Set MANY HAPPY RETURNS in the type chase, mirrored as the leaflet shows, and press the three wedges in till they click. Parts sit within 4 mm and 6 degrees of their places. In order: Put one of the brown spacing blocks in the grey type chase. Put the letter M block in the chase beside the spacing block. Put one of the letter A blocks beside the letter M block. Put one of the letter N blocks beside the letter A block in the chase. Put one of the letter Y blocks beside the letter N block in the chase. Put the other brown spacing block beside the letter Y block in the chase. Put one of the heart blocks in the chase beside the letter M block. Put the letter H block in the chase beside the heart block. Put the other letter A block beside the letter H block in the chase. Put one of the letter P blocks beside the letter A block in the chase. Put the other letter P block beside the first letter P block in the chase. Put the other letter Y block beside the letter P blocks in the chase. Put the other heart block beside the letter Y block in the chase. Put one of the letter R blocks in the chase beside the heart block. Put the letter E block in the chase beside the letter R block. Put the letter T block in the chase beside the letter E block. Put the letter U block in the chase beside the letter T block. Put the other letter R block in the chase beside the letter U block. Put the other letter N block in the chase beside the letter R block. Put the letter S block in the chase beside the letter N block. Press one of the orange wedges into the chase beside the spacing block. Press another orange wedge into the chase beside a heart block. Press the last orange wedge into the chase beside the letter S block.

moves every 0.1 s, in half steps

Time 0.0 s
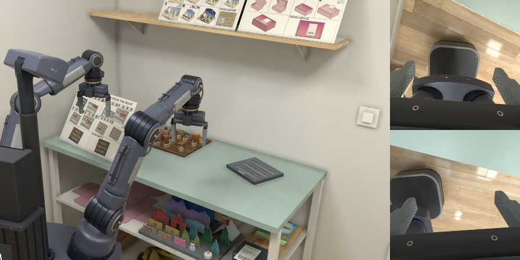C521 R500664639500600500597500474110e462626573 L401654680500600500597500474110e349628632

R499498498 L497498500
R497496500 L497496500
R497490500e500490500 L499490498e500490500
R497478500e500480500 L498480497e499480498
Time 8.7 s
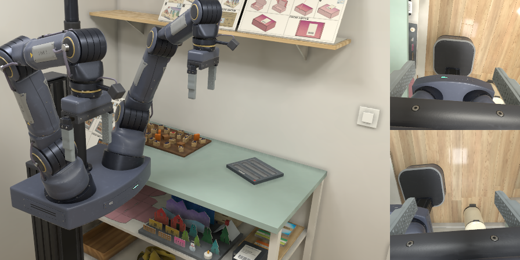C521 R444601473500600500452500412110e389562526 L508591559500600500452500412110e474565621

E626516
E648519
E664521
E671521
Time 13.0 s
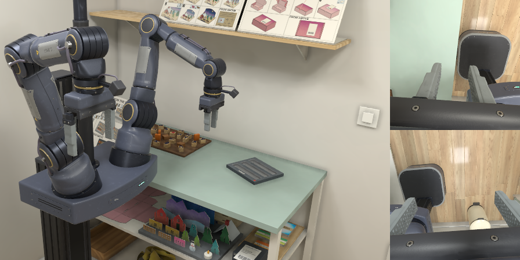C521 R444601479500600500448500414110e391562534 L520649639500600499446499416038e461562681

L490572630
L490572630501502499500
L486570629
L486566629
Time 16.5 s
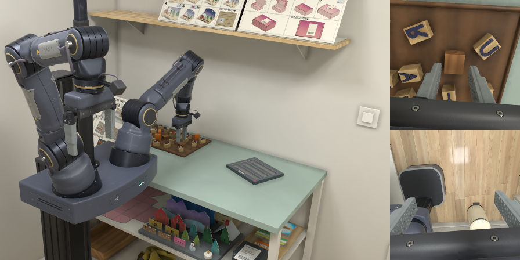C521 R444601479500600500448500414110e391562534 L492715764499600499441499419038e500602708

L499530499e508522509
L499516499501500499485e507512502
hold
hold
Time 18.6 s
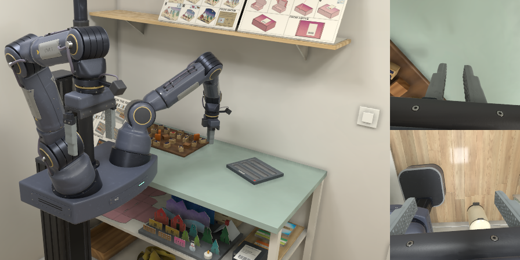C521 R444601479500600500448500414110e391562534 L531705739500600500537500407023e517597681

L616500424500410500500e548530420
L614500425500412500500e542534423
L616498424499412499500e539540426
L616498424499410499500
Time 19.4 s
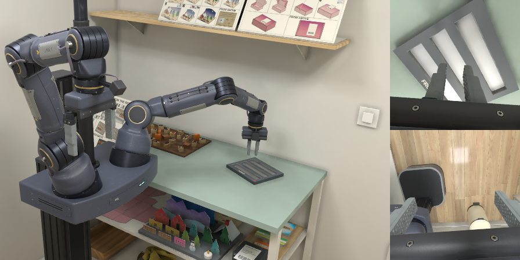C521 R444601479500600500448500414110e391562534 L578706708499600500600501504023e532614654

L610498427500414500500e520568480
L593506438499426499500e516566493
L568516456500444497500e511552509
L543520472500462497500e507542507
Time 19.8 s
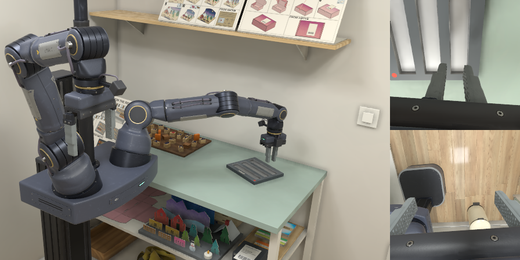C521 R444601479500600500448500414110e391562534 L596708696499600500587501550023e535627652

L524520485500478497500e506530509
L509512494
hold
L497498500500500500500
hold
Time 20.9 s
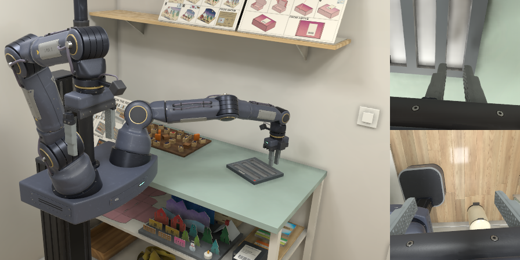C521 R444601479500600500448500414110e391562534 L598710695500600500584500555023e535631653

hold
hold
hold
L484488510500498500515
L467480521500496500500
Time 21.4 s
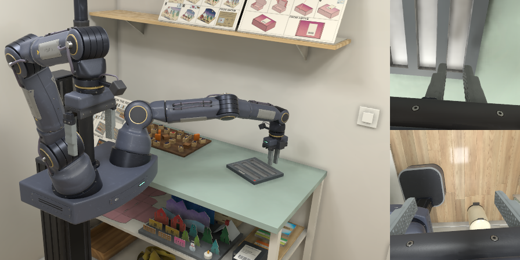C521 R444601479500600500448500414110e391562534 L596709696499600500583501555023e535630653

L437478542500492500500
L412486558500488500500
L396494568500486500500e492456500
L392498572500484500500e490464507
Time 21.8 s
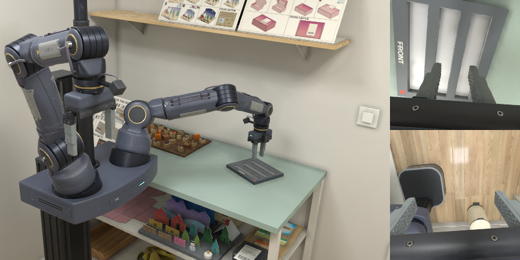C521 R444601479500600500448500414110e391562534 L579707708500600499578500562038e533620652

L390498573500484500500e490468515
L387498573500484500500e491472528
L387498573500486500500e491476537
L389498575501484501500
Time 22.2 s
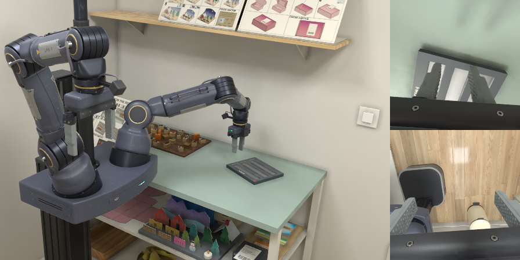C521 R444601479500600500448500414110e391562534 L557707723500600500571500570038e532614657

L389498575501484501500
L390498573500484500500
L389498572499486501500e486496561
L386498575500484500500e485502565
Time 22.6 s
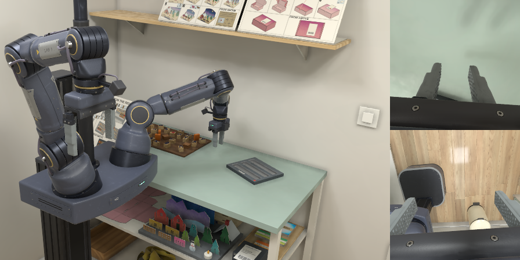C521 R444601479500600500448500414110e391562534 L535707738500600499563501578038e529611669

L392500572500484500500e484506563
L389498575500484500500
L392498572501486501500
L393500571501486501500
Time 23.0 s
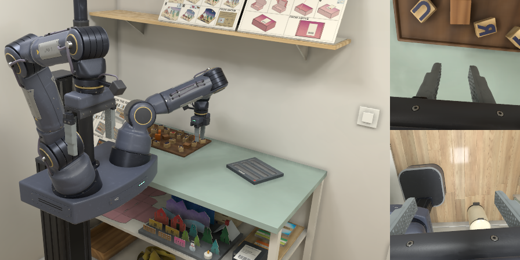C521 R444601479500600500448500414110e391562534 L512707753500600500554500584038e524612683

L412504558500488500500e475520563
L432508544500490500500
L454514528500494500500
L476516515
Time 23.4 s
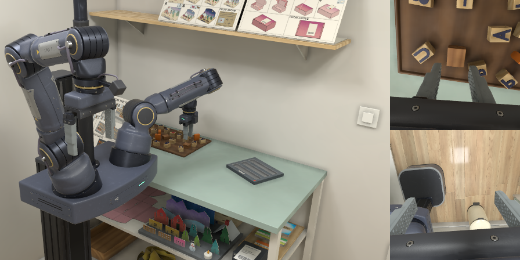C521 R444601479500600500448500414110e391562534 L500709762500600499549501587038e520616694

L489510506
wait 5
L499500499
hold
hold
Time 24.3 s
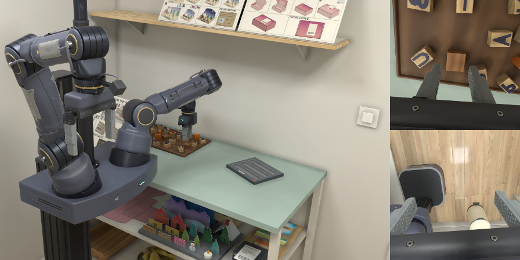C521 R444601479500600500448500414110e391562534 L499710762500600500549500587038e519617695

L500498500
hold
L499500499
L497516500
L496532501
L497536503
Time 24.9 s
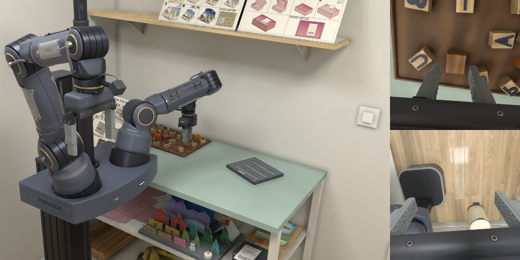C521 R444601479500600500448500414110e391562534 L499714762500600500549501587038e519619696

L497528500
L497518500
L499512499500500500485
hold
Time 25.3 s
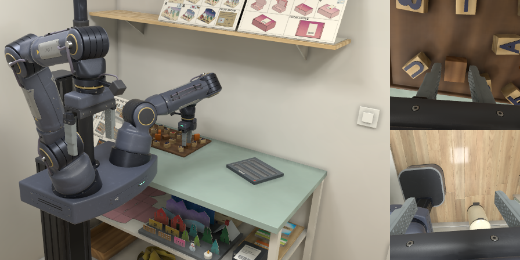C521 R444601479500600500448500414110e391562534 L499718762500600499549501587038e519622697

hold
L497498500
hold
hold
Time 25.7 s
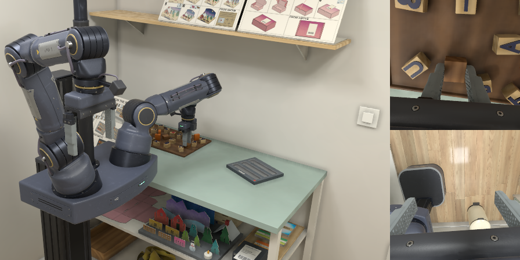C521 R444601479500600500448500414110e391562534 L499718762500600499549501587029e519622697

L499496499
L499488499500500500492
L497476500
L497458500e502482490
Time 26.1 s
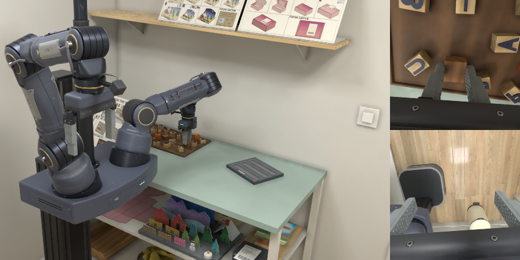C521 R444601479500600500448500414110e391562534 L499716762500600499549501587029e519620697

L501446499
L513448490500502500500
L529462481500506500500
L557478458500510500500
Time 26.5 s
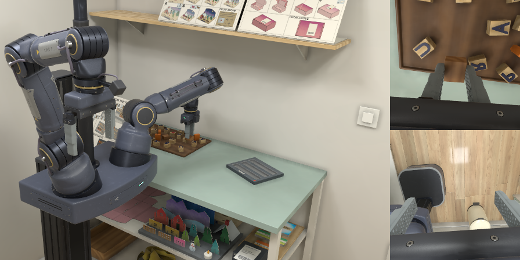C521 R444601479500600500448500414110e391562534 L504706760500600500551500586029e520615692

L583486442500512500500
L600492431500514500500e531486425
L607496426500514500500e529492421
L607500427500514500500e526498424
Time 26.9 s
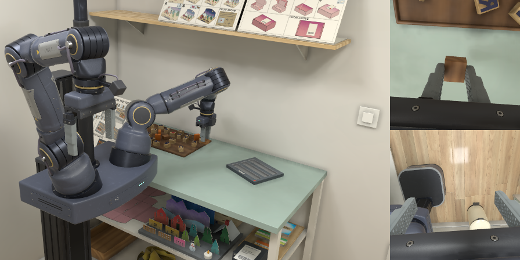C521 R444601479500600500448500414110e391562534 L524705745499600500559501581029e526611678

L604498429500514500500e521498432
L607500427499516499500e518502435
L604500429499516499500e515508441
L607498427499516499500
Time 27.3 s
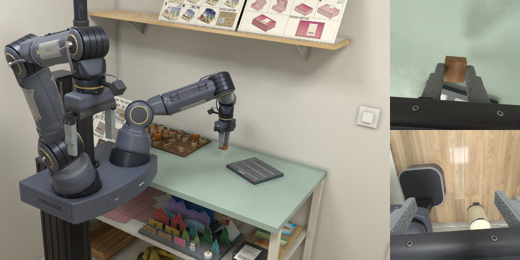C521 R444601479500600500448500414110e391562534 L546706731499600499568501574029e530612664

L606498428500514500500
L607498427501514499500
L604498426500514497500e512524458
L607498427499516499500
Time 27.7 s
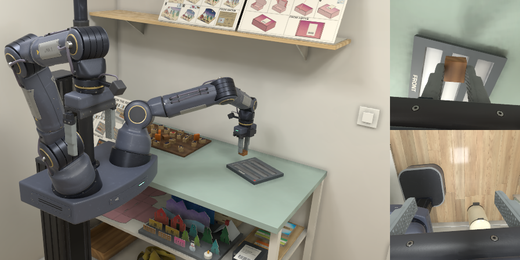C521 R444601479500600500448500414110e391562534 L568705715500600500575500566029e532615655

L606498428499516499500
L606498428500516500500
L603500431501514499500
L586508442499512499500
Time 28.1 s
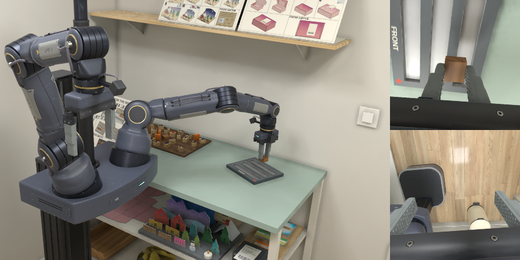C521 R444601479500600500448500414110e391562534 L590706701499600500582501558029e534622651

L564514454499508499500e508548509
L540520472499506499500
L521520485
L506512497
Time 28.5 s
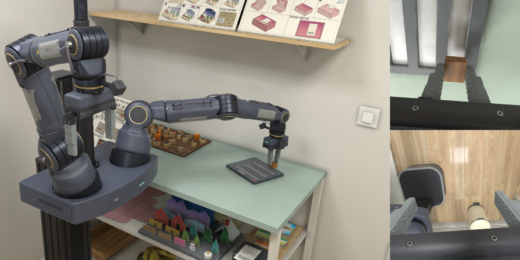C521 R444601479500600500448500414110e391562534 L598710696499600500584501555029e535630653

hold
L497498500
hold
L499500499
L499512499
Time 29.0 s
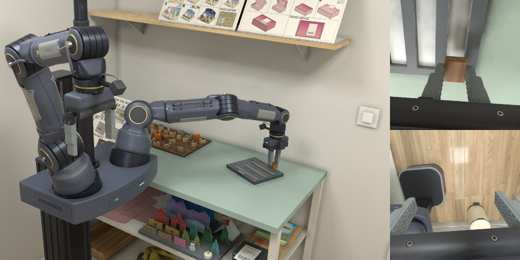C521 R444601479500600500448500414110e391562534 L598710695500600499584501555029e535631654

L497526497
L499530499
L499526499
L499520499
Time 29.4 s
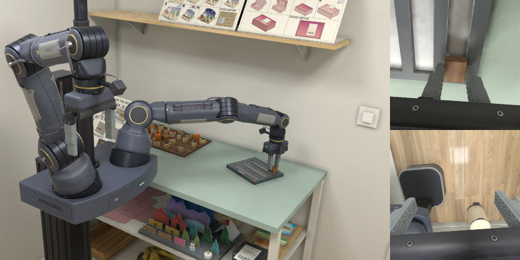C521 R444601479500600500448500414110e391562534 L598716695500600499584501555029e536634654

L499516499
L499510499
L499504499500500500510
L500500497501500499509
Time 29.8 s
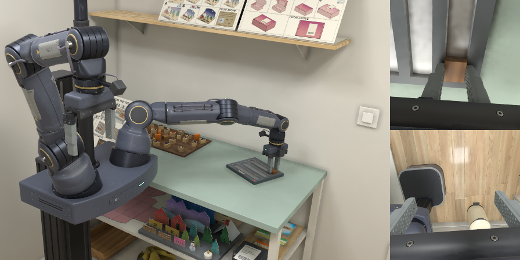C521 R444601479500600500448500414110e391562534 L598718695500600499584501555029e536636654

L499498499
hold
hold
L497488500
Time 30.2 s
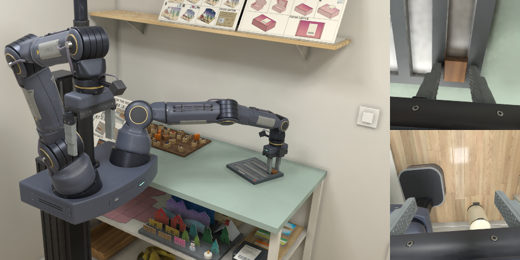C521 R444601479500600500448500414110e391562534 L598718694500600500584500555038e536636654

L497476500
L499462501
L496456501
L483458508500494500500
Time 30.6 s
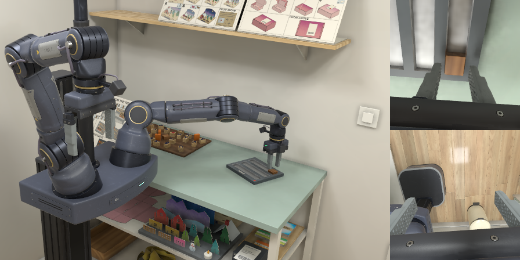C521 R444601479500600500448500414110e391562534 L598712695500600500584500555038e535631653

L463466516500486500500e497464483
L429478536500474500500e495456477
L402486548500462500500e492452477
L382492559500454500500e489452486
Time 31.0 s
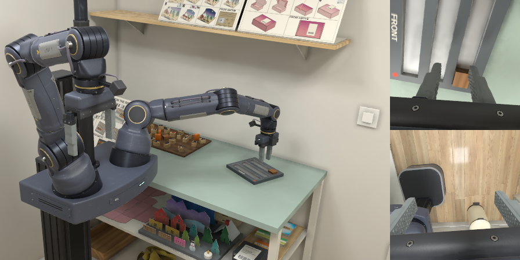C521 R444601479500600500448500414110e391562534 L586707701500600500573500568038e534622649

L376496562500452500500e489458497
L375498560499452501500e491468508
L372498563500452503500
L376498562501454501500
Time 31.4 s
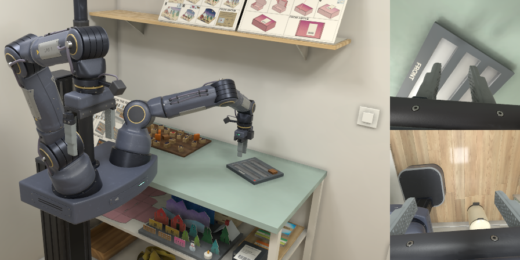C521 R444601479500600500448500414110e391562534 L561707714500600499546500589038e532614650

L375500563501452501500
L375498563500452500500e494488542
L376498562500452500500e495496549
L378498561499452501500e494500556
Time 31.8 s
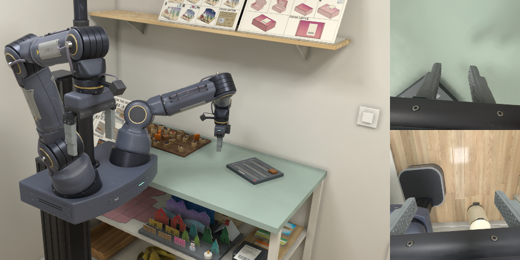C521 R444601479500600500448500414110e391562534 L535707727501600500513500599038e530611659

L378500561500452503500e491502565
L375500563501452501500e488506571
L372498563500452500500e485510576
L373498562500452500500
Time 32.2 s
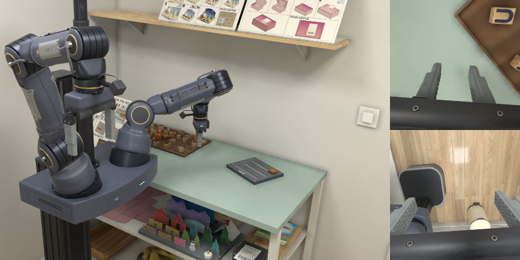C521 R444601479500600500448500414110e391562534 L510707739500600500480500598038e528612673

L373498562500452500500
L378500561500454500500e469522589
L375498563500452500500e463530591
L373498565501452501500e455530591
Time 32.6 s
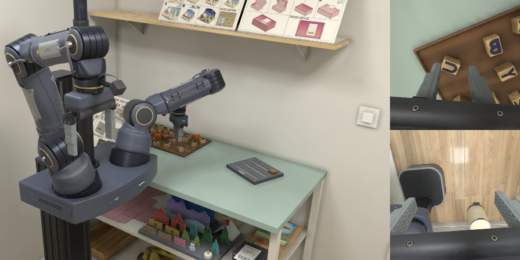C521 R444601479500600500448500414110e391562534 L485707752500600499448501585038e521616692

L379500559501454501500e449528586
L397504550500462500500e451530576
L420510539500470500500e458532560
L452514522500482500500
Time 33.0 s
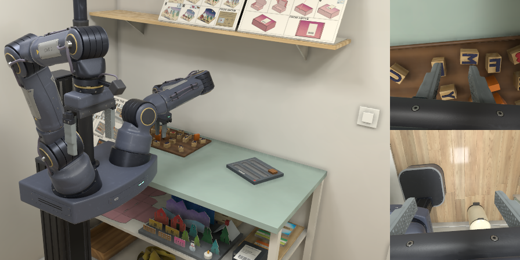C521 R444601479500600500448500414110e391562534 L464708763500600499427501568038e511622707

L470514512501490501500
L490508504
L496504501500498500500
hold
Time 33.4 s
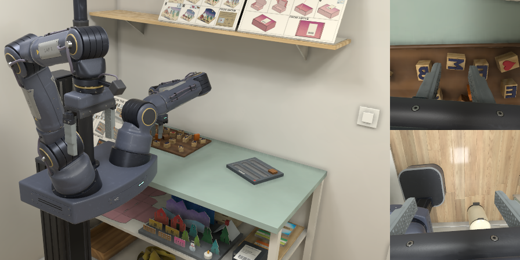C521 R444601479500600500448500414110e391562534 L461710764500600499423500564038e509624710

hold
L499516499
L499532499
L499538499
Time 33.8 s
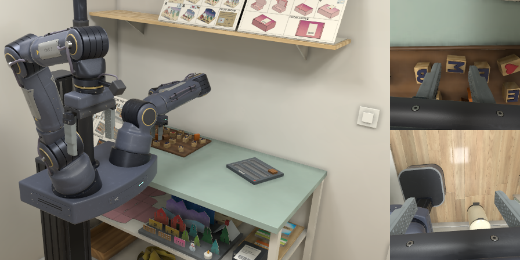C521 R444601479500600500448500414110e391562534 L460714764500600499423500564038e509626711

L499528499
L500520500
L499512501500500500485
hold
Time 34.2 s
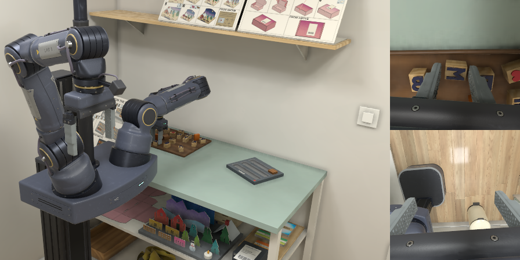C521 R444601479500600500448500414110e391562534 L461718764500600499423500564038e509629712

L499500499
hold
hold
hold
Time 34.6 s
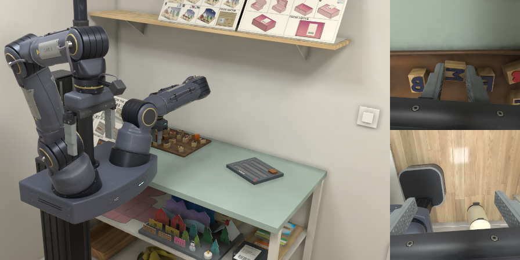C521 R444601479500600500448500414110e391562534 L461719764500600499423500564029e509629712

L499498499
L499488499501500499492
L499476499
L497458500e503478492
L501448499500502500500e507476487
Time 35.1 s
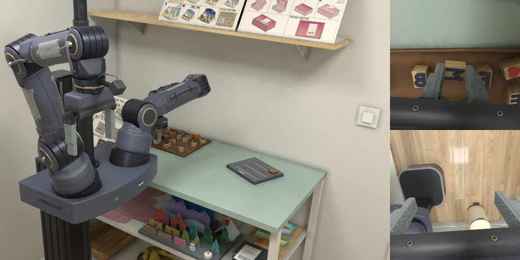C521 R444601479500600500448500414110e391563534 L460714764500600500423500564029e509626711

L514450492500506500500e513470479
L536462482500514500500
L573478466499530501500
L604486452499542501500e552466422
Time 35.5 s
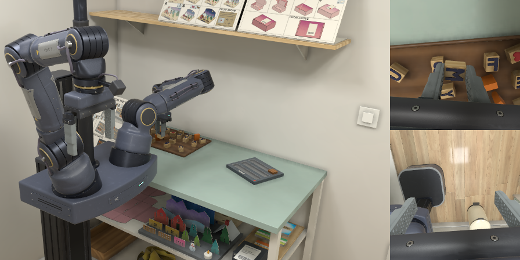C521 R444601479500600500448500414110e391562534 L468706761500600500430500572029e513619704

L627494441500550500500e556466406
L628496437500552500500e551470403
L627498438499552499500e541476407
L631500437499554499500e534478409
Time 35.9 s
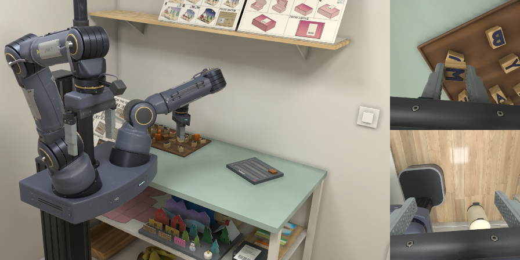C521 R444601479500600500448500414110e391562534 L494705748500600500461500592029e524613684

L628500440500552500500e527484413
L631498437500554500500e522486414
L631500437499554499500e518494421
L630498438499552499500e514498431
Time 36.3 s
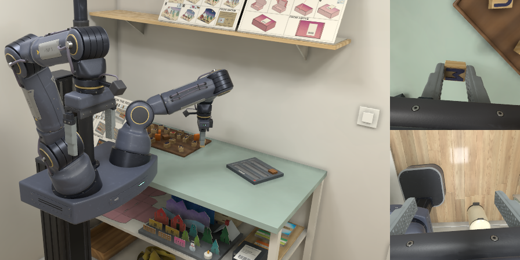C521 R444601479500600500448500414110e391563534 L521706736499600500497500600029e529611667

L631500440499552499500e511502437
L628498440499552499500e509506446
L630498438500552497500e509512452
L628498440500552497500e509518461
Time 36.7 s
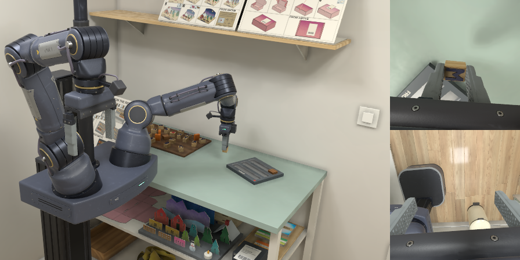C521 R444601479500600500448500414110e391562534 L548705723500600500534501594029e531612655

L628500440500552500500
L630500438500554500500
L628498440500552497500
L625498439500550497500e513544502
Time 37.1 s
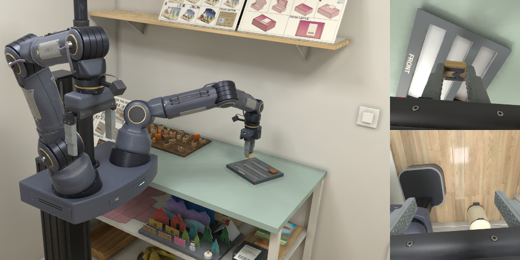C521 R444601479500600500448500414110e391562534 L575706710500600500567500575029e533618651

L603506450499542499500e513552510
L580514461499534499500
L548520478499520499500
L527520488499510499500
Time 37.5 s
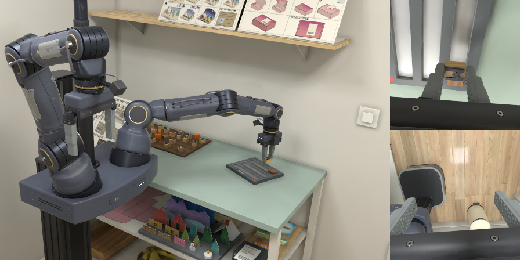C521 R444601479500600500448500414110e391562534 L593708701499600500583501556029e535627654

L509512497
L501504499
L497500500501500499500
hold
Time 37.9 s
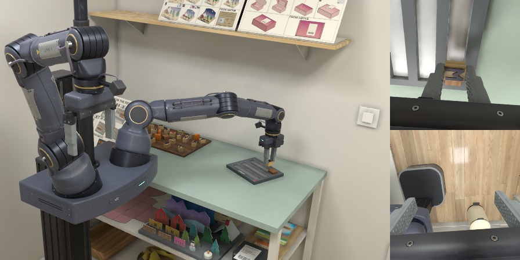C521 R444601479500600500448500414110e391562534 L594710701500600499583500555029e535629655

hold
hold
hold
L499510501
L499524501
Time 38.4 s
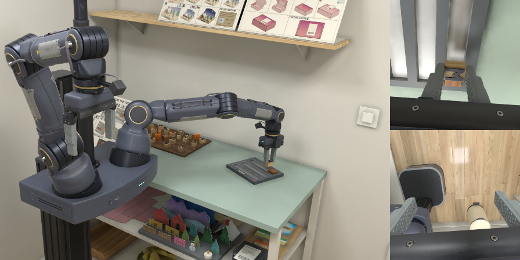C521 R444601479500600500448500414110e391562534 L594712701500600500584500555029e535629655

L499532501
L499526501
L497520500
L499514499
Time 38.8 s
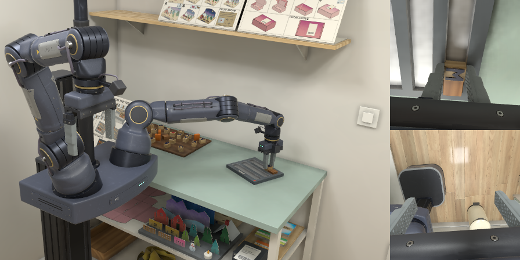C521 R444601479500600500448500414110e391562534 L594717701500600500584500555029e535633656

L500508497
L500506497500500500510
L500502497500500500509
hold
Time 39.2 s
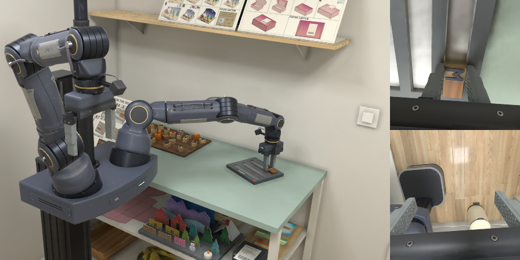C521 R444601479500600500448500414110e391562534 L595719701500600500584500555029e536634656

hold
hold
hold
L497496500
L497488500
